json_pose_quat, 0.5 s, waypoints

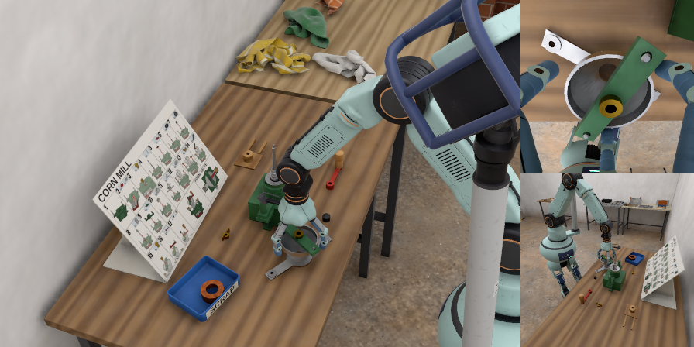R 433 157 879, 0 -1 -100, -9 -100 1, 114, tips 0 -65 146, 56 32 147, -56 33 147. Base. Camera -318 901 2075, 56 -48 -67, -68 -73 -6
{"arm": {"position": [0.433, 0.157, 0.879], "rotation": [0.004, 0.999, -0.045, 0.000], "gripper": 0.114, "thumb": [0.000, -0.065, 0.146], "index": [0.056, 0.032, 0.147], "middle": [-0.056, 0.033, 0.147]}, "base": [0.000, 0.000, 0.000]}

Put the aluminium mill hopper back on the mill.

{"arm": {"position": [0.433, 0.157, 0.873], "rotation": [0.004, 0.999, -0.045, 0.001], "gripper": 0.105, "thumb": [0.000, -0.060, 0.147], "index": [0.052, 0.030, 0.147], "middle": [-0.052, 0.031, 0.147]}}
